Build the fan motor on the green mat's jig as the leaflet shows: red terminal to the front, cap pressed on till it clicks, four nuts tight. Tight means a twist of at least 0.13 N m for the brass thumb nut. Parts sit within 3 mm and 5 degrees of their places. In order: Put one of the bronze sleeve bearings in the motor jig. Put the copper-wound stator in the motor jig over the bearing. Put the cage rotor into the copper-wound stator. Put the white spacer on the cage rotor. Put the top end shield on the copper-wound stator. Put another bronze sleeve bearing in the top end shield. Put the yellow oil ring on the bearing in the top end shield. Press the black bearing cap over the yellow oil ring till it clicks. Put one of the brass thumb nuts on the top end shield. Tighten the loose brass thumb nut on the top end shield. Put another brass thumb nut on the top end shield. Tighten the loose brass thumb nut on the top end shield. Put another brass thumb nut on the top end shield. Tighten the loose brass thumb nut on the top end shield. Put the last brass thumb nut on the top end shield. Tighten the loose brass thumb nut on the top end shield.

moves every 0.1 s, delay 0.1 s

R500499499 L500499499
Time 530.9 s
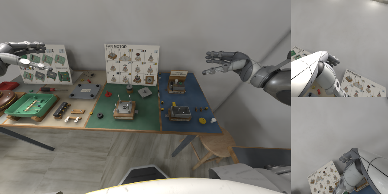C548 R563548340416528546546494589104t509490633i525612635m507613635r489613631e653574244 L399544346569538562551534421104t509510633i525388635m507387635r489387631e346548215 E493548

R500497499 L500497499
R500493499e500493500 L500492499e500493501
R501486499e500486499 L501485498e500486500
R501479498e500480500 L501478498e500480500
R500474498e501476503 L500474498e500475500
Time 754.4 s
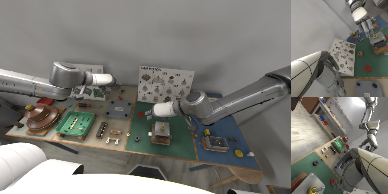C549 R510618314487597523401488498046t513519634i525582635m507582635r489544571e617530308 L450597351502596527412515454021t516475622i517423624m507453580r489456571e363510283 E507549

R455519490492487494500e433492538 L457485522495491503500
R459527490491487494500e433497533 L456485521498491503500
R464537491491486494500e435509527 L456484521501491502500e488512480
R473545494492486495500 L461486518503493502500e488517482
R482548496493487496500 L469490513504494501500e491515485
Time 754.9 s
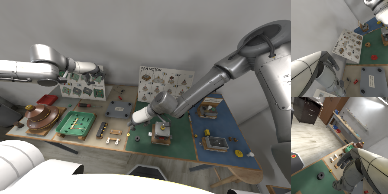C549 R490636309495600505403497475046t513519634i525582635m507582635r489544571e583532325 L428590362498597524420512441021t516475622i517423624m507453580r489456571e358514271 E507549

R492542498495489498500 L481491509504496501500e495507491
R498533498497491499500 L490494505e498504497
R501522498498494500500 L497497501501499501500e500501501
R501512499499497501500 L500498499
R501505499
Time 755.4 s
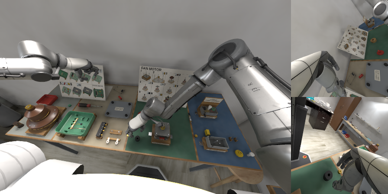C549 R487651308497600498408496461046t513519634i525582635m507582635r489544571e574543327 L422588365496596527422514439021t516475622i517423624m507453580r489456571e356516267 E507549

hold
hold
hold
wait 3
L503499498
hold
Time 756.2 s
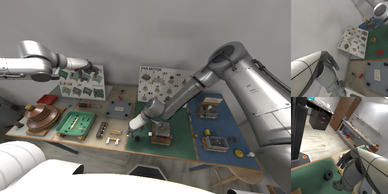C549 R487652308497600498408496461046t513519634i525582635m507582635r489544571e574543327 L422588365496596527422514439021t516475622i517423624m507453580r489456571e356516268 E507549

L503498499
hold
hold
hold
R501490499
R501479499
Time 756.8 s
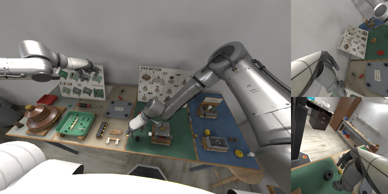C549 R487651308497600498408496461046t513519634i525582635m507582635r489544571e574542327 L423588365496596527422514439021t516475622i517423624m507453580r489456571e356516268 E507549

R501468499
R500460498
R500453499
R501449499
R501449499
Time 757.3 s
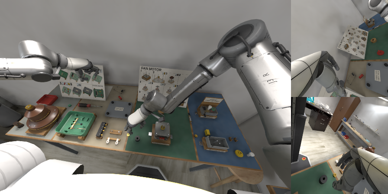C549 R487632308496600499408496461046t513519634i525582635m507582635r489544571e575521324 L423588365496596527422514439021t516475622i517423624m507453580r489456571e356516268 E507549

R501449499
R501449499
R500448498
R500449499
R501450499
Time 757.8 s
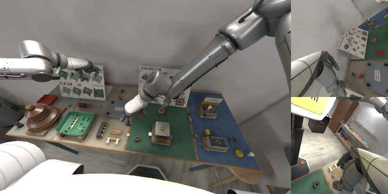C549 R487605308496600499408496462046t513519634i525582635m507582635r489544571e576496313 L423588365496596527422514439021t516475622i517423624m507453580r489456571e356516268 E507549

R501457499
R501466499
R501477499
R501486499
R500494499
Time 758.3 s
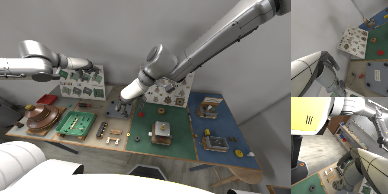C549 R487587308497600499408496461046t513519634i525582635m507582635r489544571e576483304 L423587365496596527422514439021t516475622i517423624m507453580r489456571e356516268 E507549

hold
hold
L501499498
hold
R498499499501500501500
R489498502502501504500
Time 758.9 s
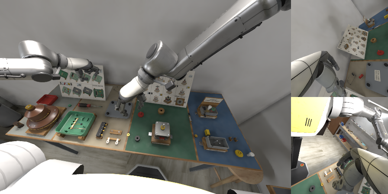C549 R487586308497600498408496461046t513519634i525582635m507582635r489544571e576483304 L423588365496596527422514439021t516475622i517423624m507453580r489456571e356516268 E507549

R476496505503503509500e502516512
R466494508505505513500e504524517
R460492511506507515500e508533522
R460490516507510515500e512545526
R467490518507512512500e515553526
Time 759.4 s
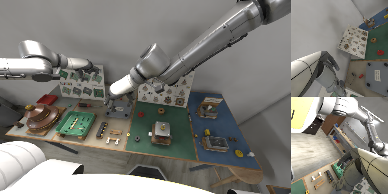C549 R470584313479598506407482468046t513519634i525582635m507582635r489544571e578495313 L423588365496596527422514439021t516475622i517423624m507453580r489456571e356516268 E507549

R478492519505513508500e518558524
R490496516503513503500e518564522
R504501510501510497500e520571519
R517506501498505492500e520571514
R527509492496499489500e518567508
